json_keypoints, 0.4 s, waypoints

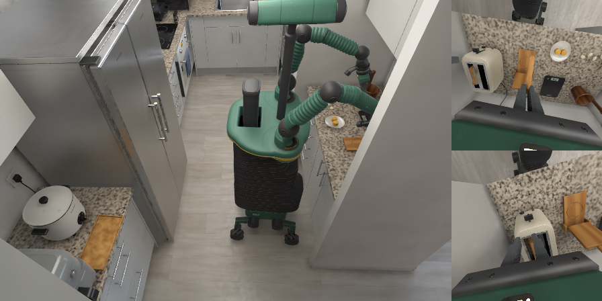R 528 -176 1196, 24 1 -97, -5 100 0, 28. L 493 125 1324, 31 0 -95, 1 100 0, 7. Base. Camera -87 -1283 2352, -11 66 -74, 99 12 -5
{"right": {"points": [498.5, -177.0, 1312.6, 528.8, -199.6, 1196.2, 526.4, -151.7, 1196.1]}, "left": {"points": [455.4, 125.7, 1437.7, 493.0, 138.6, 1323.7, 492.7, 112.0, 1323.7]}, "base": [0.0, 0.0, 0.000]}

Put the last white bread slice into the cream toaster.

{"right": {"points": [368.0, -185.0, 1345.6, 383.5, -208.7, 1226.5, 383.0, -160.8, 1226.6]}, "left": {"points": [476.4, 50.2, 1425.6, 517.0, 65.4, 1312.8, 517.5, 37.2, 1312.7]}, "base": [-0.2, -0.1, 0.000]}
